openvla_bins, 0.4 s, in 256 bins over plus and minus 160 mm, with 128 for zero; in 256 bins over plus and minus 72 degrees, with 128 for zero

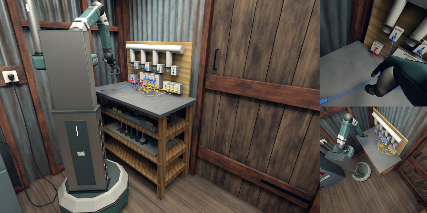R -445 -295 1685, -28 85 45, 63 -19 75, 15, tips 15 26 124, 15 69 126, 6 43 74. Base. Camera 1325, 1 -93 -35

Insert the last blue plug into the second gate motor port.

81 148 141 125 93 89 40 128 128 128 128 128 128 128 128 128 128 128 128
